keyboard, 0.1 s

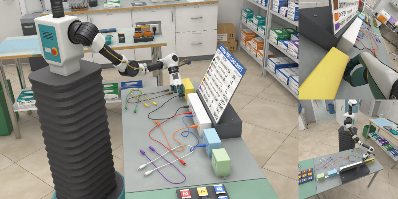R 139 931 1940, 10 99 0, 8 -1 -100, 5, tips 13 36 125, 23 57 126, 9 55 125, -10 42 56, -22 42 51. Base. Camera 969, -3 44 90, 100 6 0

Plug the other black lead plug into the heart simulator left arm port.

> a5 f1 s3 j1 x5 thumb -2 -16 7 index 2 9 4 middle 2 7 4
